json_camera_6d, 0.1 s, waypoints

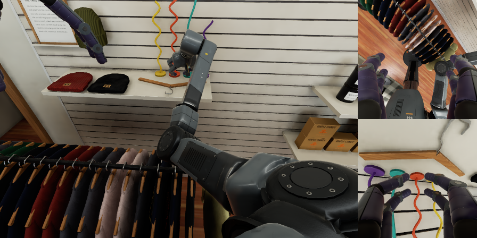R 2 -270 956, -17 13 98, -97 16 -19, 34, tips 22 -27 176, 22 27 176, -22 26 176, -22 -26 176. L -248 -107 344, 0 76 65, 76 -42 50, 151, tips 22 88 176, 22 -88 176, -22 -88 176, -22 88 176. Camera 1766, 0 -76 -65
{"right": {"position": [0.002, -0.270, 0.956], "rotation": [0.185, 0.978, -0.097, -0.967, 0.164, -0.194], "gripper": 0.034, "thumb": [0.022, -0.027, 0.176], "index": [0.022, 0.027, 0.176], "middle": [-0.022, 0.026, 0.176], "ring": [-0.022, -0.026, 0.176]}, "left": {"position": [-0.248, -0.107, 0.344], "rotation": [-0.650, -0.491, 0.580, 0.760, -0.420, 0.496], "gripper": 0.151, "thumb": [0.022, 0.088, 0.176], "index": [0.022, -0.088, 0.176], "middle": [-0.022, -0.088, 0.176], "ring": [-0.022, 0.088, 0.176]}}

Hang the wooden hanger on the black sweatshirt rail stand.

{"right": {"position": [0.004, -0.267, 0.975], "rotation": [0.187, 0.977, -0.099, -0.966, 0.164, -0.202], "gripper": 0.034, "thumb": [0.022, -0.027, 0.176], "index": [0.022, 0.026, 0.176], "middle": [-0.022, 0.027, 0.176], "ring": [-0.022, -0.026, 0.176]}, "left": {"position": [-0.248, -0.107, 0.345], "rotation": [-0.650, -0.491, 0.580, 0.760, -0.420, 0.496], "gripper": 0.151, "thumb": [0.022, 0.088, 0.176], "index": [0.022, -0.088, 0.176], "middle": [-0.022, -0.088, 0.176], "ring": [-0.022, 0.088, 0.176]}}
